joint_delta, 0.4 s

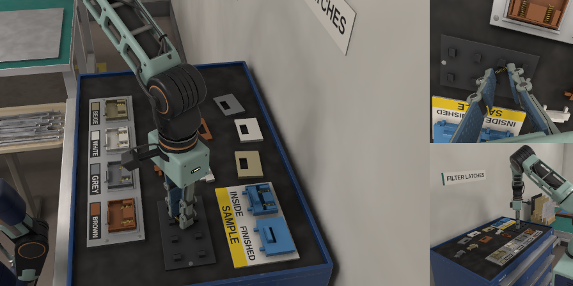R joints -1 50 -48 88 41 60 95, 511 -275 30, 0 0 -100, -47 88 0, 23. Torso joints 433. Camera 454 -837 716, 15 73 -67, 98 -18 2

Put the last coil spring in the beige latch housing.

R496488495503493505500498
